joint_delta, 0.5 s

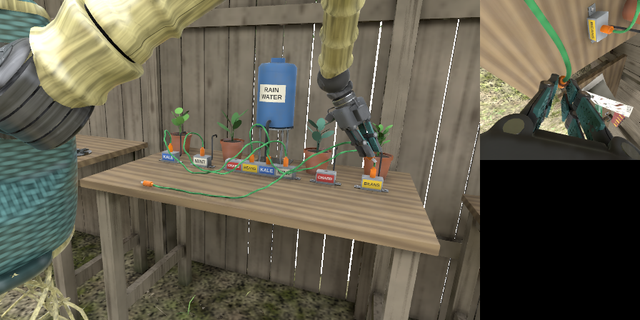R joints 139 37 17 99 -89 -55 -15, 822 -488 186, 29 -43 -85, 80 -37 46, 17. Torso joints 616. Camera -117 -751 377, 76 60 -25, 62 -78 3

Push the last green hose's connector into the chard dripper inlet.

R451515587443592564579483
